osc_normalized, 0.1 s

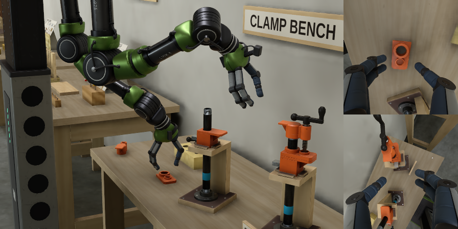R 408 -495 414, 33 -27 -91, -84 -52 -15, 61, tips 0 -40 146, 12 38 147, -12 38 147. L 364 -6 63, 0 -1 -100, 100 -4 0, 60, tips 0 39 146, 12 -38 147, -12 -38 147. Base. Camera -356 -1674 736, 39 88 -26, 91 -41 0

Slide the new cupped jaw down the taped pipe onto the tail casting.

[0.000, 0.000, 0.000, 0.000, 0.000, 0.000, 0.03, 0.000, 0.000, 0.000, 0.000, 0.000, 0.000, 0.000, 0.000, 0.000, -0.002, 0.000, -0.001, 0.000, 0.000, 0.000, 0.03, 0.000, 0.000, 0.000, 0.000, 0.000, 0.000, 0.000, 0.000, 0.000, 0.000, 0.000, 0.000]
